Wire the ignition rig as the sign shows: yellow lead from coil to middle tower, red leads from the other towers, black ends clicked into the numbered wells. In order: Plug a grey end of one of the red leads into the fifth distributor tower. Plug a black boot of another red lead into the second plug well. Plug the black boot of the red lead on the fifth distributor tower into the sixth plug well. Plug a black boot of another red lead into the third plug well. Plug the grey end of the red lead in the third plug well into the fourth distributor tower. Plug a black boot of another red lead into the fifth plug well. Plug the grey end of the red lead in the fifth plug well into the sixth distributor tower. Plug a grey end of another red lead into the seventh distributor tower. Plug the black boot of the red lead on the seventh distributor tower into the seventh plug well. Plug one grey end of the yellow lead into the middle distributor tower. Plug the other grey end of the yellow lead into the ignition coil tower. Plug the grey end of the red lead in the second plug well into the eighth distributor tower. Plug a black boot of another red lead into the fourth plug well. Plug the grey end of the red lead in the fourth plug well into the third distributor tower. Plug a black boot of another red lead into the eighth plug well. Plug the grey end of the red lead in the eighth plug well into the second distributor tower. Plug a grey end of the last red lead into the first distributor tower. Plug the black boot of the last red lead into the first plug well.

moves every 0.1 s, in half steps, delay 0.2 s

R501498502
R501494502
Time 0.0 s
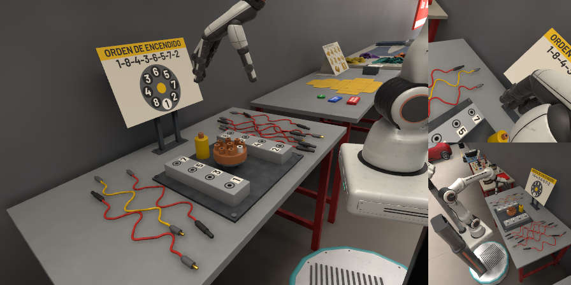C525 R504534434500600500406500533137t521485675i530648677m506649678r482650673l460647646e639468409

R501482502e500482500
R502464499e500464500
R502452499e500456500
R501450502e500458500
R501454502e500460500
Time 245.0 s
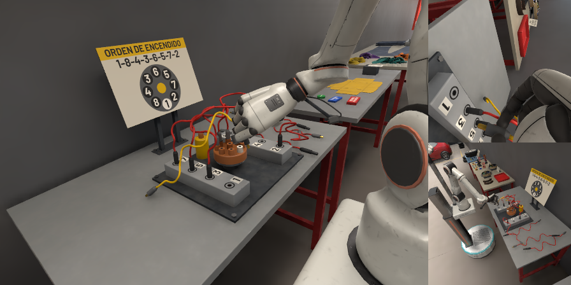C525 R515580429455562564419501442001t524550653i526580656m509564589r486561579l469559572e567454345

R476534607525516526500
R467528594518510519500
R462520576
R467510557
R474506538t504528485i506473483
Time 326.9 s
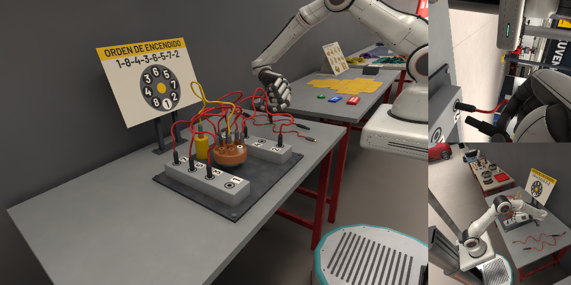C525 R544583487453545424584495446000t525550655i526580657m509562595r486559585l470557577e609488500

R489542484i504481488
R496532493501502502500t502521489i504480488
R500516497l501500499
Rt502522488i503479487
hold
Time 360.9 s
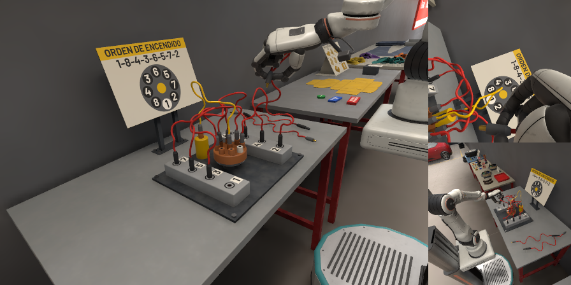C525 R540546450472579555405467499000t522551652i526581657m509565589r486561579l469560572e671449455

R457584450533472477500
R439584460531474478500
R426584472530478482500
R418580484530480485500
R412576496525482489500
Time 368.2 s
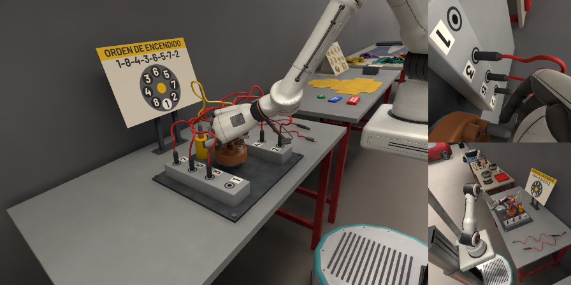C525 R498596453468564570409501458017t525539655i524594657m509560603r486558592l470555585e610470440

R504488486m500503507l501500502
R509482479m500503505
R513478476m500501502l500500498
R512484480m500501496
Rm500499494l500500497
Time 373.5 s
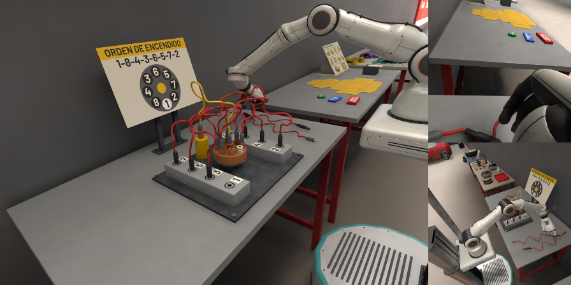C525 R539615592482591538590500543016t525540655i525592657m509562606r486557594l470556585e597507500

hold
hold
hold
hold
hold
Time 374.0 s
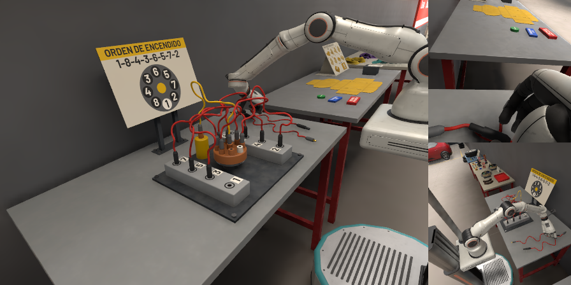C525 R539618593481591538590500544016t525540655i525592657m509562606r486557594l470556585e597509500

R517510486504498502500
R529522475508498503500
R520526483
R503524500
R498520507
R500512506
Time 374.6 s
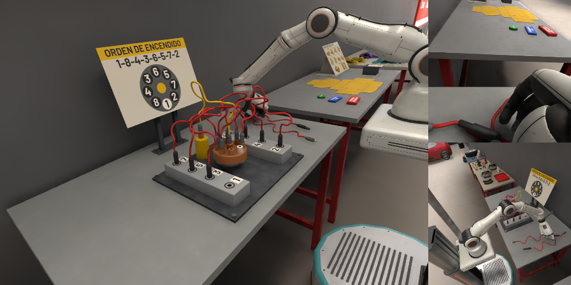C525 R542624591479589541590500545016t525540655i525592657m509562606r486557594l470556585e597507500

hold
hold
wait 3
R503500500
hold
R503502500
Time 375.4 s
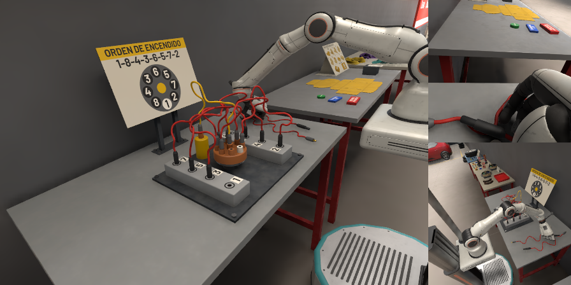C525 R542625591480589541590500544016t525540655i525592657m509562606r486557594l470556585e597509500

R502502499
hold
hold
hold
hold
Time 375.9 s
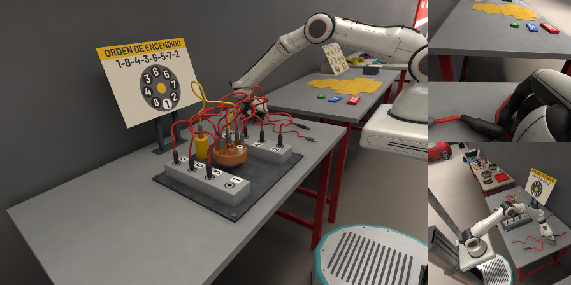C525 R542626591480589541590500544016t525540655i525592657m509562606r486557594l470556585e597510500

R503500500
R503502500
hold
R502502499t499500500
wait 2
Rt499505500i500495500
hold
Rt500504500i500495500
Rt500502500i501495500
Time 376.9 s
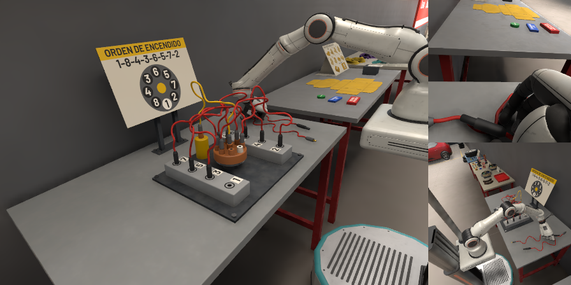C525 R542626591480589541590500544010t524544655i525589656m509562605r486557594l470556585e596510500

Rt500502500i501495500
R503500500t500502500i501495500
Rt499503500i500495500
Rt499503500i500495500
R503502500t499500500i500499500
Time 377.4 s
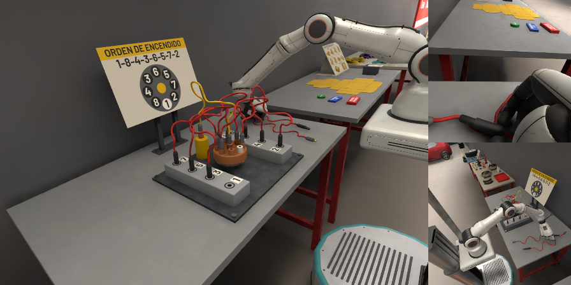C525 R542626591480589541590500544004t525547655i526583657m509562605r486557594l470556585e596510500

Rt501511495i502489494m500500498r500500498l500500498
R502502499t502522489i504479487m500499495r500500496l501500496
R502500499t504529484i506473482r500500496
Rt504528486m500500495r500500496l501501496
Rt504523489i504477486m500500495r500500496l501501496
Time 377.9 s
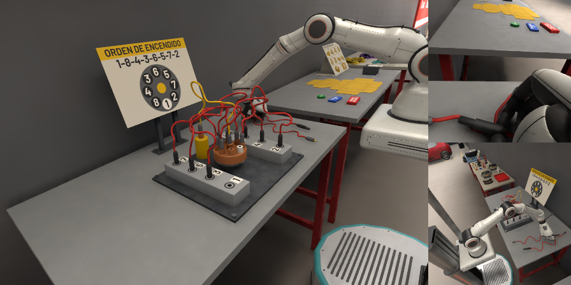C525 R542627591480589541590500544000t524550653i527580656m509561601r486557590l470556582e596510500

Rt503519492i504480489r500501496
Rt502515494i503484492m500500496r500501496l500501497
Rt501511496i502488494m500500496r500501496l500501497
R503484500m500500496r500501496l500501497
R503456497t502515494i503484492m500500496r500501496l500501497
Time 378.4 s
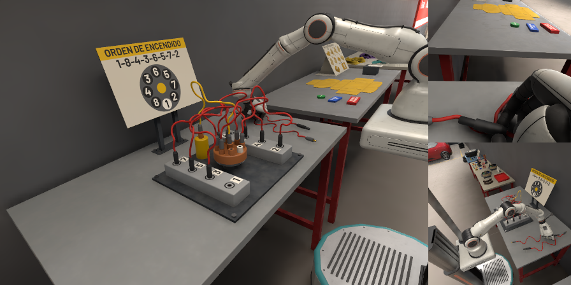C525 R542627591480589541590500544000t524550653i526581656m509561594r486558584l470557576e596510500

R502426487497500503500t502514494i503486492m500501497r499501497l500501497
R501406470491504505500t503517493i504483490r499502498
R500400457484510509500t503519491i504480488m500502498l500501499
R501402449476516512500t503522489i502478486r500502499
R502416451469520516500t504524488i500476484r500502499
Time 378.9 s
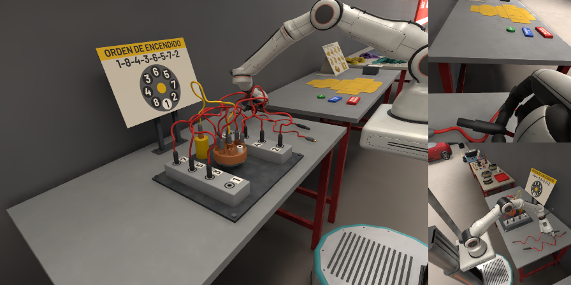C525 R542607585477590536591506541000t524550653i531580657m509562590r486560580l469559573e602494496

R502434459463522516500t505526486i503473482m500501500
R500450466458522515500
R498458470455522515500
R498464470455520512500t506526487
R498472467455520512500
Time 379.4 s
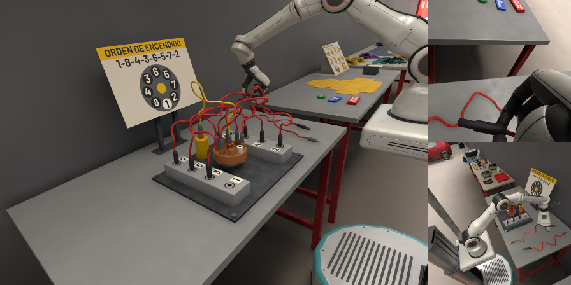C525 R541589572468595507594531512000t523551652i526581656m509564589r486561579l469560572e609486497

R496478464456520514500
R493484461455520512500
R491492455452520512500
R488502452452520512500
R484508451454518511500
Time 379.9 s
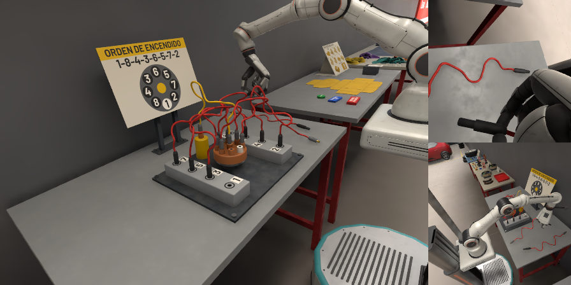C525 R539585561459589479591538482000t524551653i526581656m509564589r486561579l469560572e610494506

R481514447455518509500
R476516441454518508500
R469514437451518505500
R463508429452518502500
R455502420452520499500
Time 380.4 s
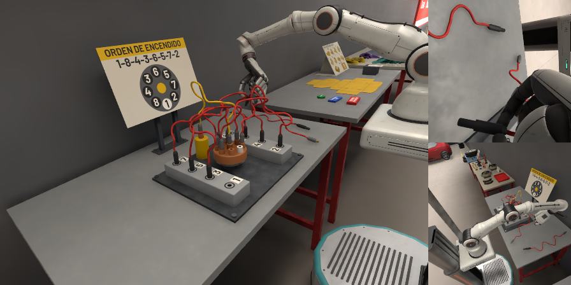C525 R532587544447571454582529451000t524551653i526581656m509564589r486561579l469560572e608508513

R449490412455520496500
R446484409456520495500
R445482411456522498500
R446484412456524501500
R455500426464522501500t505527486
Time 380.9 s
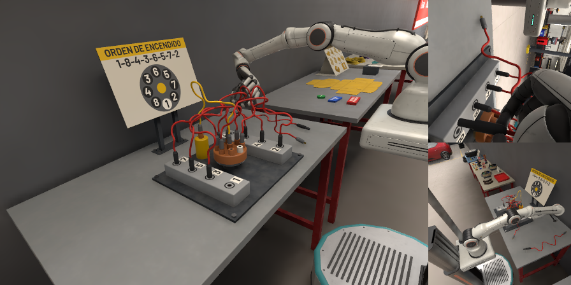C525 R517584520439551439571501430000t524551653i526581656m509564589r486561579l469560572e603518513

R466526448479514503500
R478540469490506503500
R490538485
R496524493498502501500
R500512497
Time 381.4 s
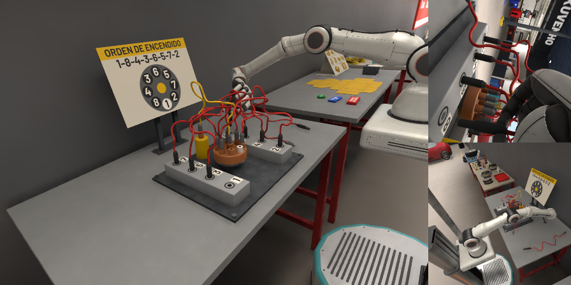C525 R507589507432540438563488424000t523551652i526581656m509564589r486561579l469560572e600521510

Rt504523489i505476485m500500499l500500499
Rt504519492i504479488m500501497r499502498l500501498
Rt503515494i503483491r499501497
Rt503512496i503486493r499501498
Rm500500501r500500501l501500500
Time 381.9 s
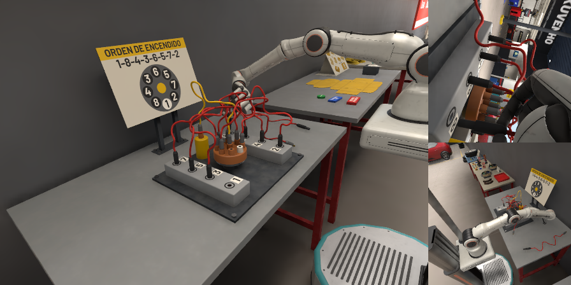C525 R507591507432539438563488423001t523551653i526581657m509565586r485562578l468560571e600522510

hold
Rm500499502l501499501
R502500499499500498500
R503506497499500490500
R502514496498500486500
